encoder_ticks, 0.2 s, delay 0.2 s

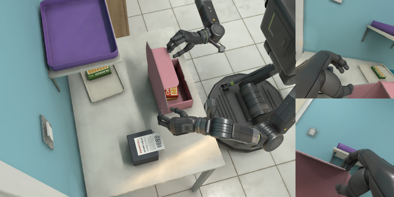R joints 80 41 -98 128 -34 -82 109, 536 -72 204, 87 24 -43, 46 -8 88, 40, tips 15 19 124, 23 75 124, 6 74 123, -10 40 64, -22 40 56. L joints 46 24 -4 97 54 -66 42, 639 191 207, 27 -79 -55, -96 -22 -16, 36, tips 15 -22 124, 24 -72 125, 6 -72 125, -10 -40 66, -22 -39 60. Torso joints 202. Base. Camera 809 612 1249, -10 -43 -90, -97 25 -2
2963,2520,938,3507,1660,1116,3291,40,15,19,124,23,75,124,6,74,123,-10,40,64,-22,40,56,2576,2326,2000,3148,2663,1294,2530,36,15,-22,124,24,-72,125,6,-72,125,-10,-40,66,-22,-39,60,202,0,0,2048

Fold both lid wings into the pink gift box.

3053,2772,1028,3521,2028,1478,3440,37,15,21,124,24,73,125,6,72,125,-10,40,65,-22,40,58,2576,2326,2000,3146,2663,1295,2529,36,15,-22,124,24,-72,126,6,-72,125,-11,-40,66,-21,-39,60,202,0,0,2048
